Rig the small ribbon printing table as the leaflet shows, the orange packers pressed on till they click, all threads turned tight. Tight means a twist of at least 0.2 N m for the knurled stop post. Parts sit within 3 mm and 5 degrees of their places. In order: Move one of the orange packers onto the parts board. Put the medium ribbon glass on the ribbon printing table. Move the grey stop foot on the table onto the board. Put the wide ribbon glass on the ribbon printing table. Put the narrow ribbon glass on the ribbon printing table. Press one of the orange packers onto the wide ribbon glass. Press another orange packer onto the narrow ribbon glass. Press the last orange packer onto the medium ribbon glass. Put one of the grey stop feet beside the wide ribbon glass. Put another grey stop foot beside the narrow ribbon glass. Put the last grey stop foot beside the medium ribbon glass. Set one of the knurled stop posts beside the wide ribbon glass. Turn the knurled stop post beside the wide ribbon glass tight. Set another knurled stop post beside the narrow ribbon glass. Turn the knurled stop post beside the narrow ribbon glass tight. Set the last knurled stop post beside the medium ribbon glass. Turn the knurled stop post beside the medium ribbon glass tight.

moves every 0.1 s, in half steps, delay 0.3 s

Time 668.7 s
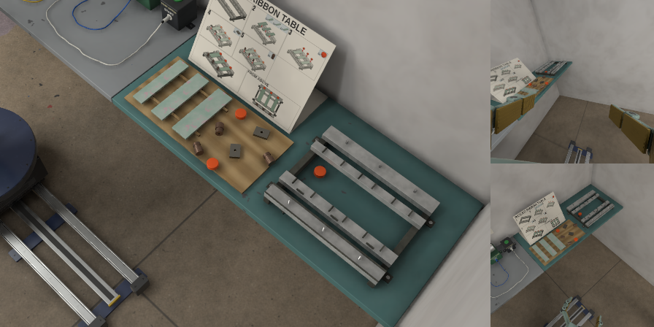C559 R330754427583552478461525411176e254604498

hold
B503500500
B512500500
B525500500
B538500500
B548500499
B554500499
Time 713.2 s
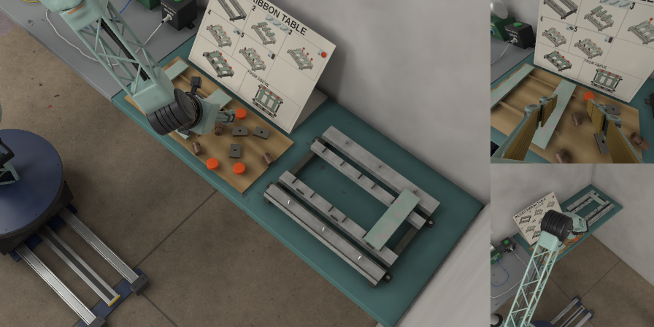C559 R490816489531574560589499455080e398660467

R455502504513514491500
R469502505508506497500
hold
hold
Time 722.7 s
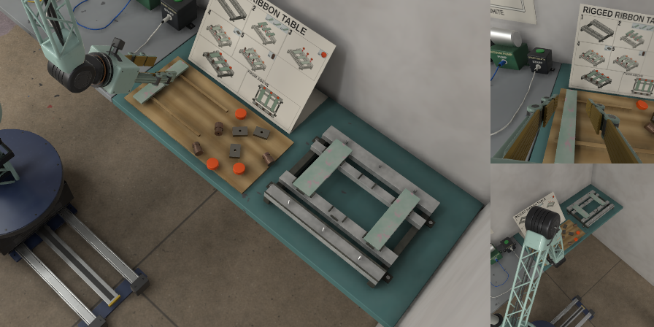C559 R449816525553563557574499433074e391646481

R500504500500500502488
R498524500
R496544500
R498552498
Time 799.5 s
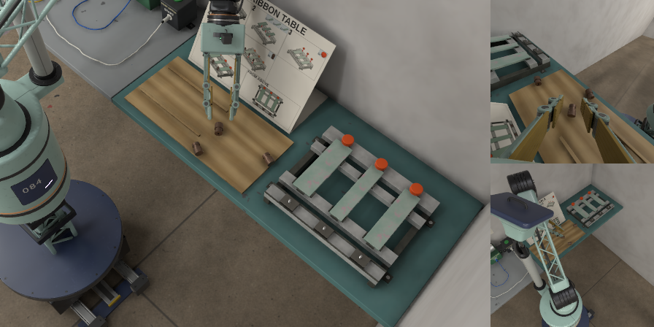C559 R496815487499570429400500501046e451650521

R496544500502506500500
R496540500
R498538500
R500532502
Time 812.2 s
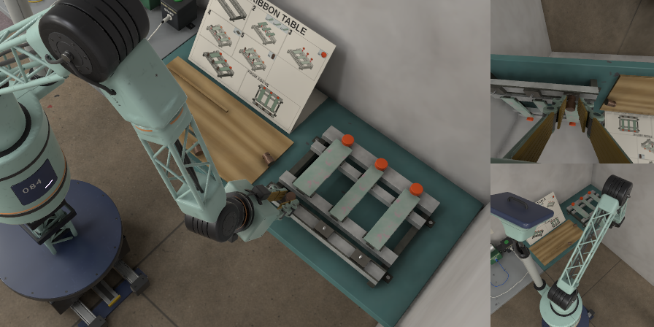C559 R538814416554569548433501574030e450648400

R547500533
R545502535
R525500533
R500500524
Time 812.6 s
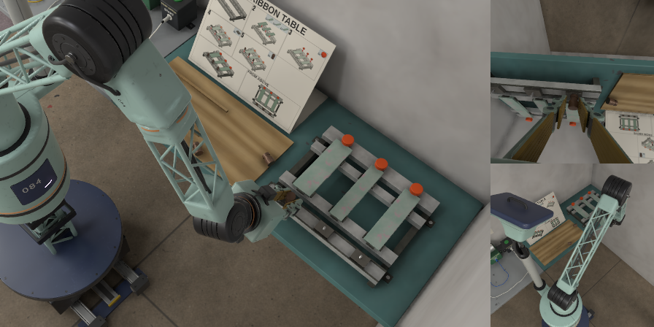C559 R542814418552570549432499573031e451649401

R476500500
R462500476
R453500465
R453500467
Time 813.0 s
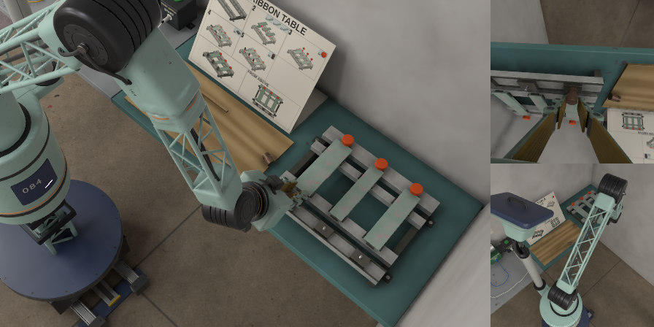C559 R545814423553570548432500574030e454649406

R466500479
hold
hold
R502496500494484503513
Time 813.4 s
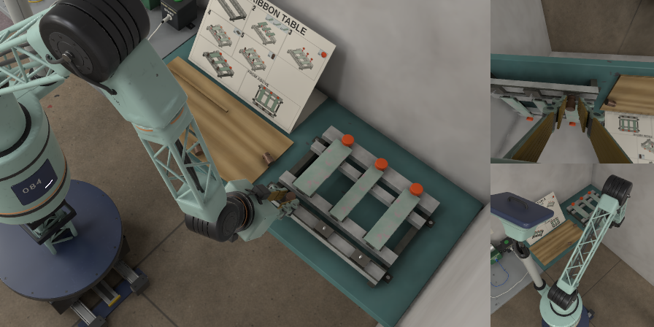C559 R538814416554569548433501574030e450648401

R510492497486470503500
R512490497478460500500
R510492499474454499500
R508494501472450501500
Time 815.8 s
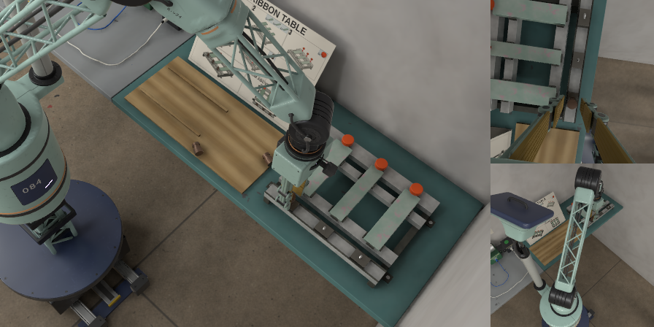C559 R542811420500600500434500425044e460644436

R498500500500538500500
R500500500500566500500
R500500500500580500500
R500500500500582500500
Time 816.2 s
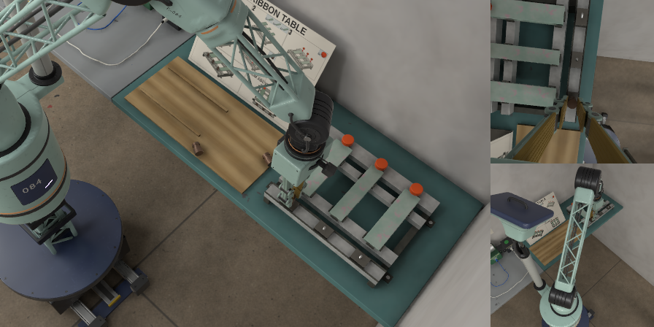C559 R542811420500600500429500429024e460644436

R500500500500582500500
R500502500502582498500
R500502500502582498500
R498502500500584502500
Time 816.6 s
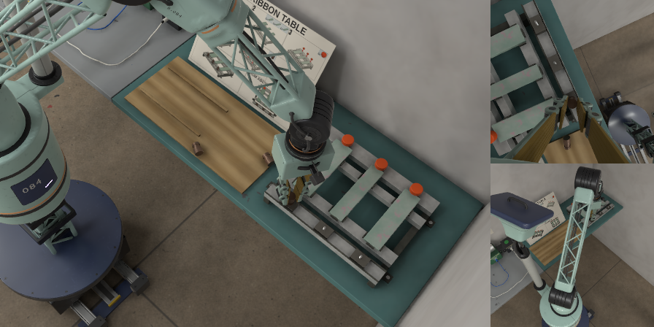C559 R542811420499600499402499480024e460644437

R500502500500582502500
R498500500500582500500
R498500500500576500500
R500500500502556502500
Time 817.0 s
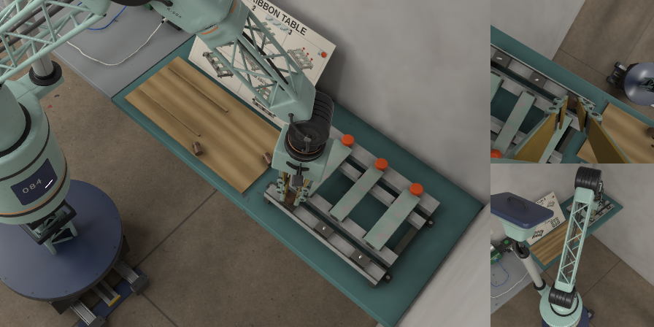C559 R543811420500600500408500540024e460644436

R500500500502536502500
R500500500500520500500
R500500500500512500500
hold
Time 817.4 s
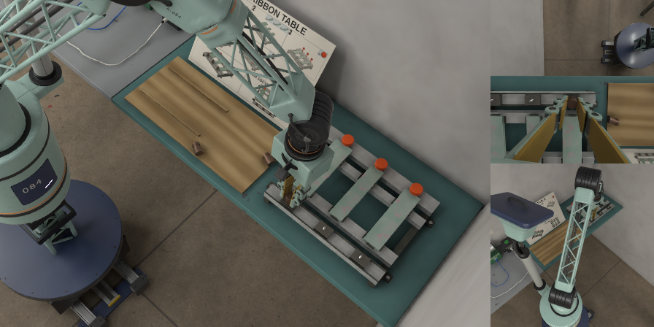C559 R542811419500600501437500578024e460644436

R498500500500504500500
hold
hold
R500500502500500502514
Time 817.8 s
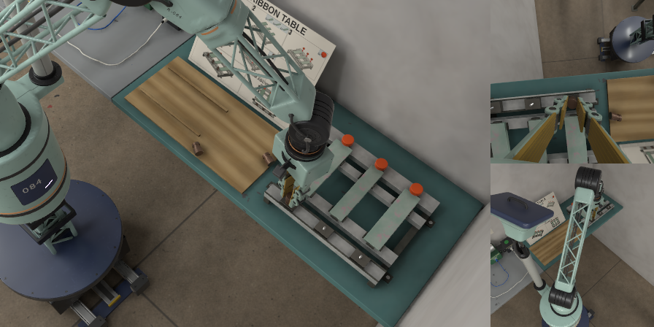C559 R542811420500600500443500582024e460644436

hold
hold
hold
R500500500
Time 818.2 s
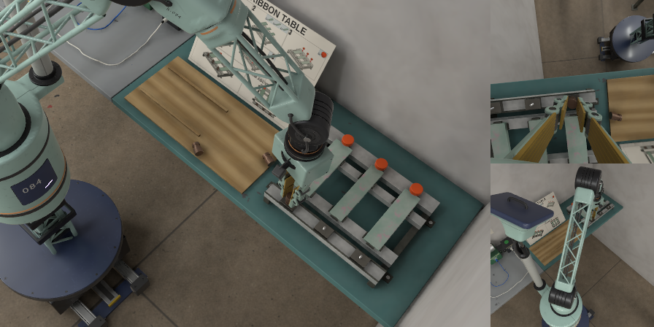C559 R542811420500600500443500582024e460644436

hold
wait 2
R500500500500502500473
R500500500500510500500
R500500500500538500500
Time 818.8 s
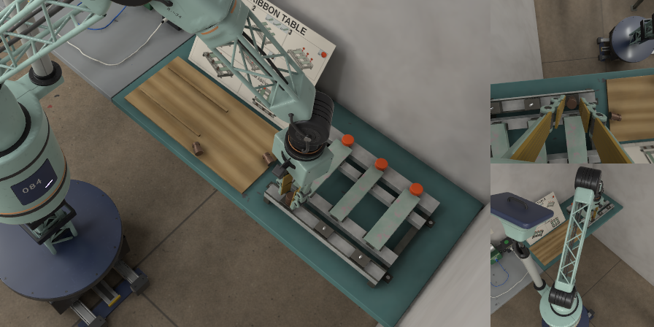C559 R542811420500600500443500582038e460644436

R500500500500568500500
R500500500500582500500
R500500500500580500500
R500500500502560500500
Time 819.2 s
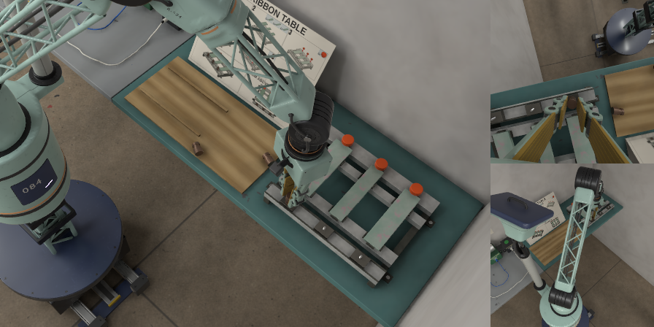C559 R542811420500600500460500592024e460644436

R498500502502540500500
R498500500500524500500
R500500500500514500500
hold
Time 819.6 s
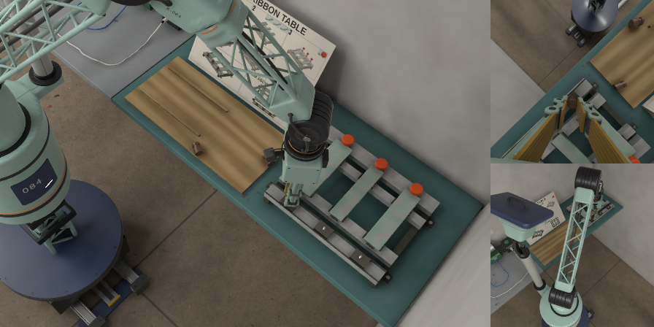C559 R542811420500600500510500600024e460644436

hold
R500500502500500500514
hold
hold
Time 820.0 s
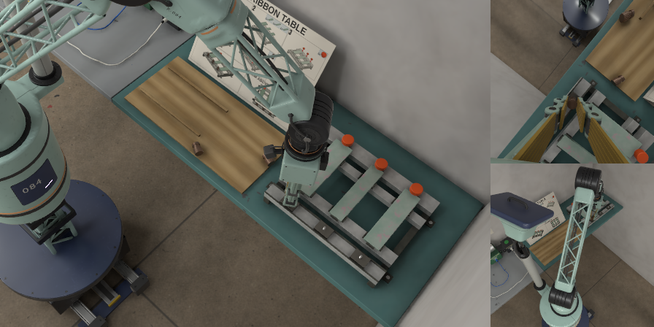C559 R542811420500600500518500598024e460644436

hold
hold
hold
R497474506500500500509
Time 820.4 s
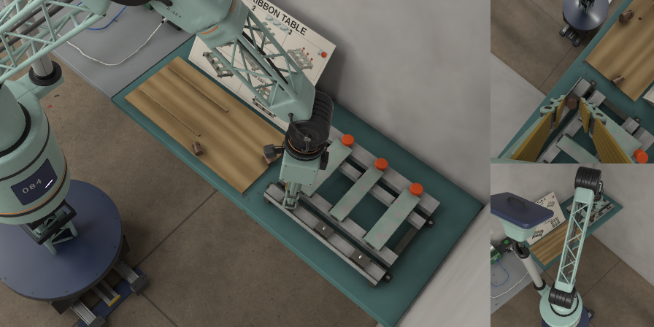C559 R542811420500600500518500598038e460644436

R496452516502504504500
R488452543504520517500
R484478565509534533500
R481494574516542544500
R479498570520546546500
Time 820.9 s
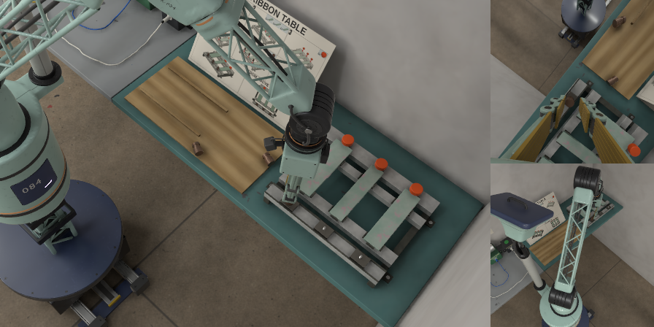C559 R541804422498600501521499598042e457641438

R482502565524546543500
R484506561528544539500
R485508555531542535500
R485512553531540531500
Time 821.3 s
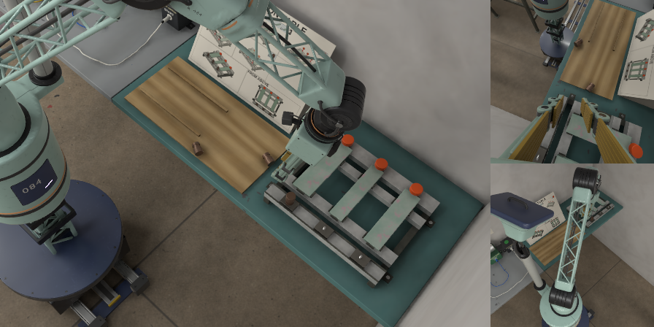C559 R537802437473595515551500586047e465649440

R485516549532536525500
R488522541532534521500
R493534529530532519500
R496542516527528517500
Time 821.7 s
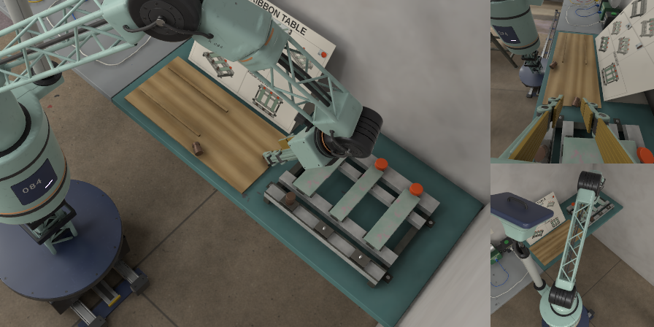C559 R534804449461582541573501568047e475661434

R497548508521522512500
R498548502515516508500
R500532500
hold
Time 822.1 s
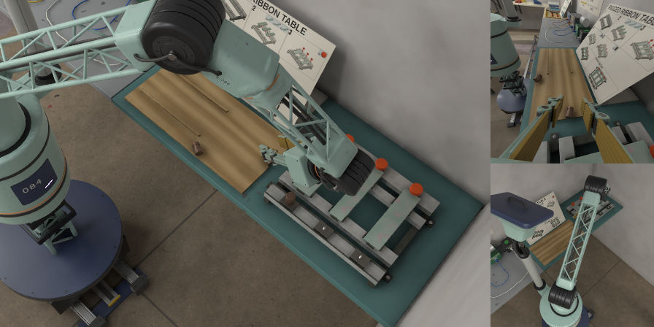C559 R533811454462568562586501551047e480672425

hold
hold
hold
hold
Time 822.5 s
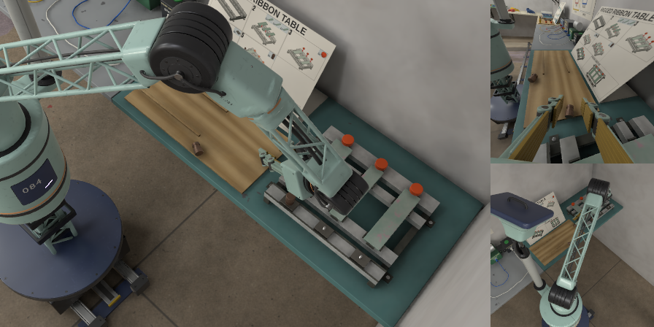C559 R533816455464564568588500547047e483679420

R498516500500492500500
R498530498500486498500
R500540500
R500538500500496500500
R500538500
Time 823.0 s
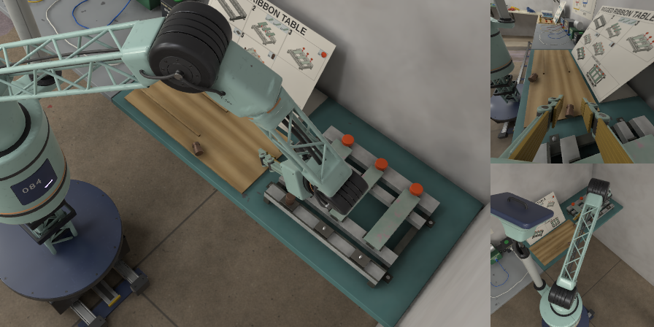C559 R533817454463564567587500549047e484680421

R500534500
R498518500
hold
R500500500
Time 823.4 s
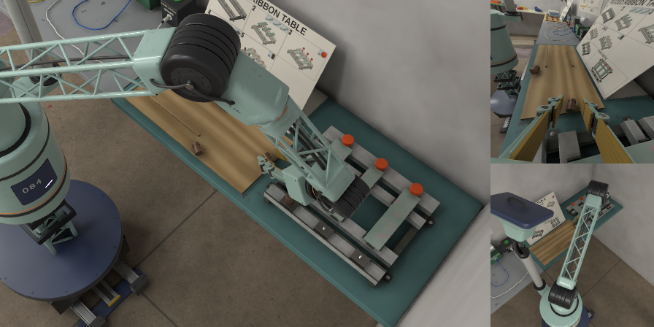C559 R533826454459564565585499553047e487687421

hold
hold
R500500500498500500464
hold
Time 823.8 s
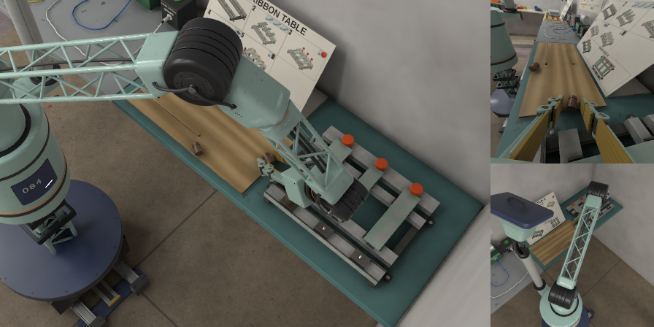C559 R533828454460564565585499553047e488688421

R500500500500500500500
hold
hold
hold
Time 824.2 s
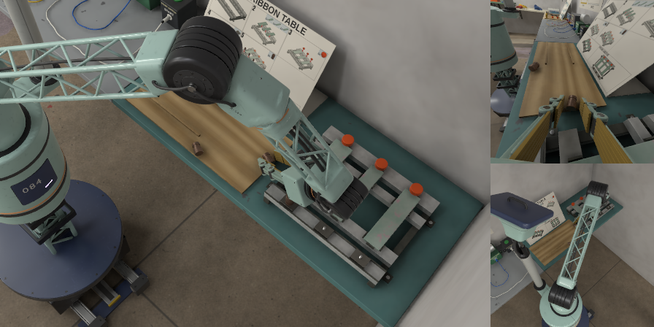C559 R533828454460565565585500553035e488688421

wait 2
R500472500
R500442500498500498500
R500424498487500493500
R500424498475502486500
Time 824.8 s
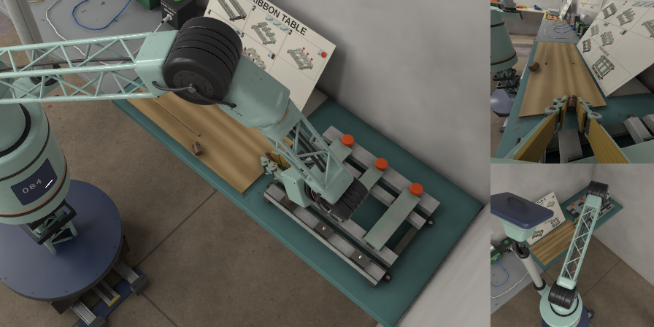C559 R533828454460565565585499553024e488688421

R505424490468502481500
R512424477460502478500
R524438460456502478500
R532454445452504475500
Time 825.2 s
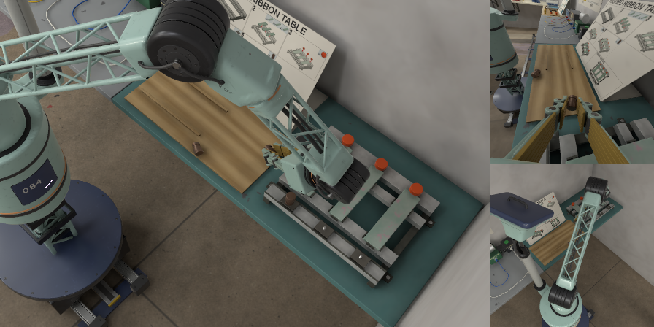C559 R533814454465572560586499552024e480672425

R539472433450504473500
R541484430448504473500
R543492428446504473500
R545496428444504472500
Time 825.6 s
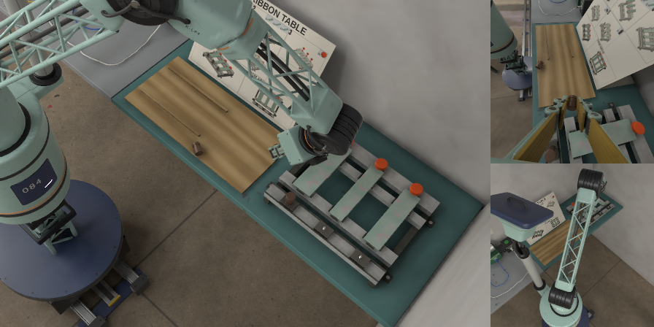C559 R537801446480591537587499549024e465650434

R541498434446504473500
R538498441450504475500
R533498447456504480500
R531500451460502482500
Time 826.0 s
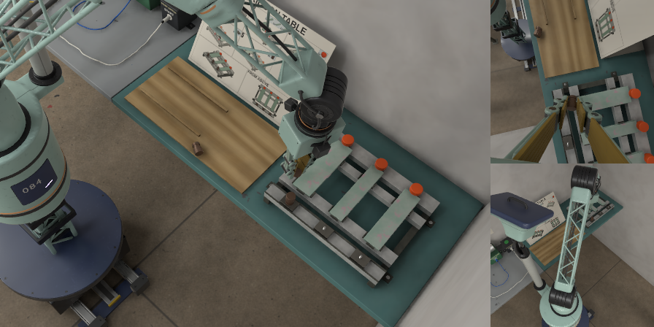C559 R546799431499600504589499546024e457640442

R531502451462502482500
R531502453466502483500
R527504454467504485500
R526510456471504487500
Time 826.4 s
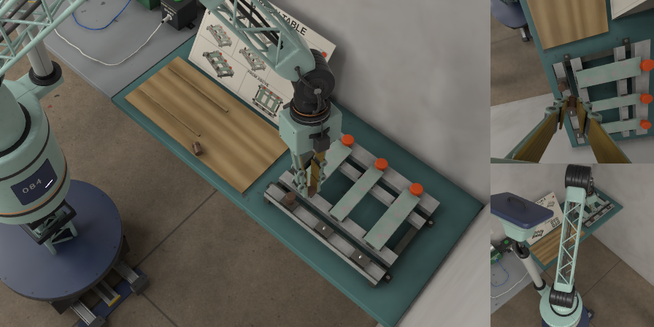C559 R553799419513596474590499544024e455638449

R526514460473502487500
R521522468475502490500
R514530477479502490500
R509540489483500492500
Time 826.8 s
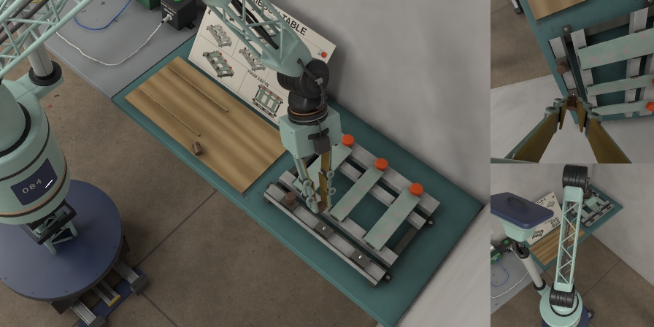C559 R558800409522586455591499542024e459641452

R502538496
R502522500494500497500
hold
hold
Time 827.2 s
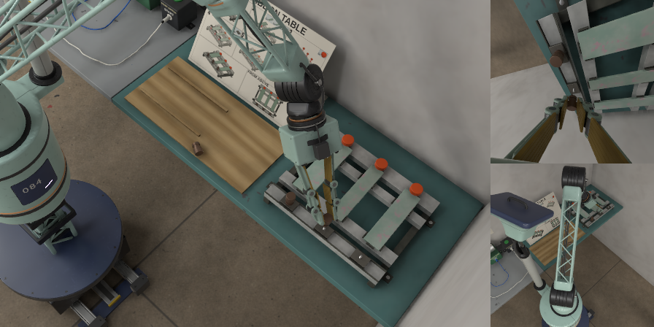C559 R562806404527578443591499542024e466648455

hold
hold
hold
R498502498
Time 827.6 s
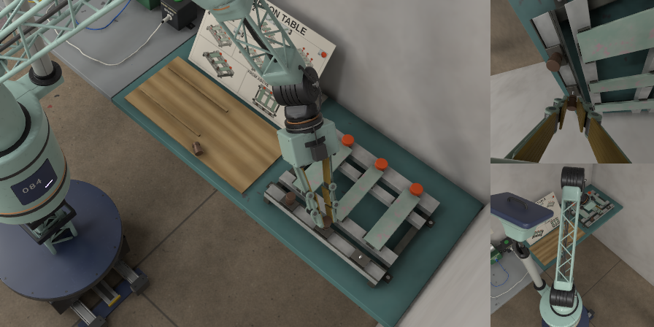C559 R562808404528576441591499542024e468650456

hold
hold
hold
hold
R502504502500500502500
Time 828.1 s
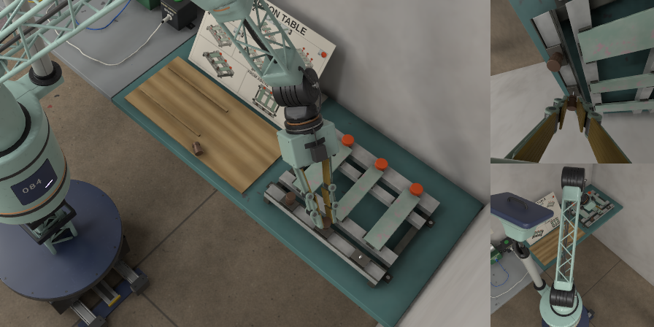C559 R562809404528576441591499542024e468650456

R502506502
R502508502
R500508500
R500508500500500500500
R500508500
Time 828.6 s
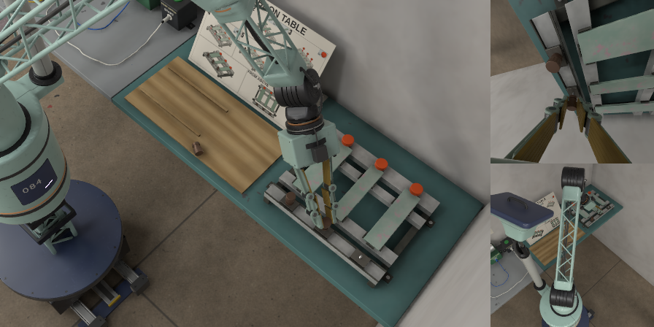C559 R562810404527576441591500542024e468651456

R500508500
R500508500
hold
hold
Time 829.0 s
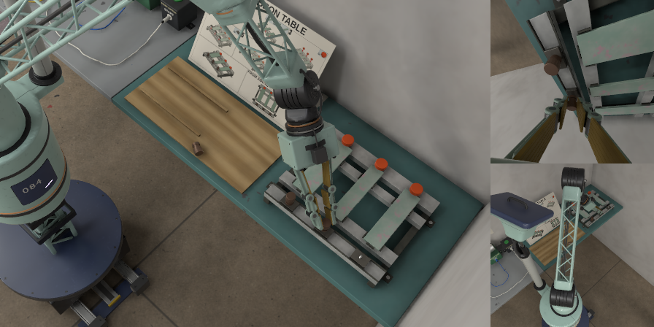C559 R562812404527576441591500542024e470652456

R498502500500500502510
R498502500500500502505
hold
R500500500500500500500
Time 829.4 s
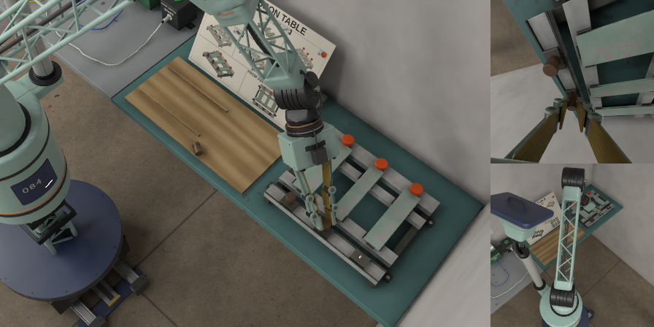C559 R562812404527576441591500541024e470653456

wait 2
R500502504
R497504512
R494506516
hold
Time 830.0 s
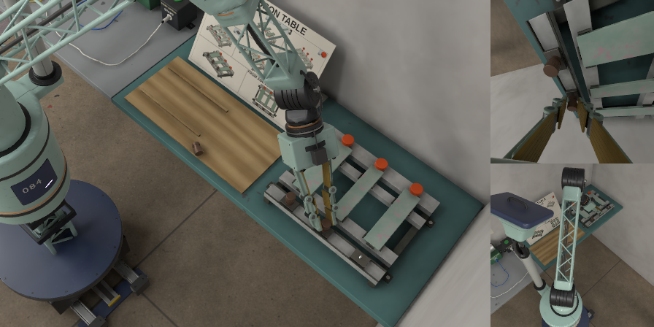C559 R562813404526576441591500541029e470653456

R498502502
hold
hold
R494500497
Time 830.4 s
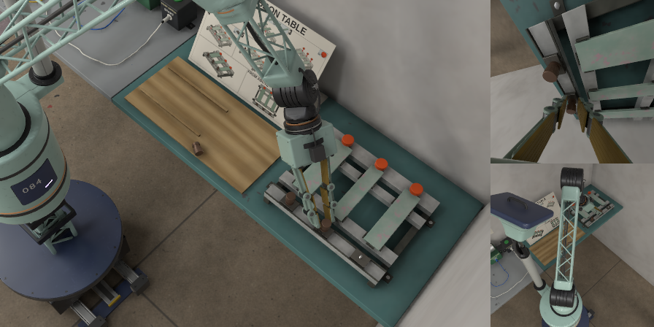C559 R561814406527576441591500541029e470653457

R491500491
R500500476
R510500459
R517500447
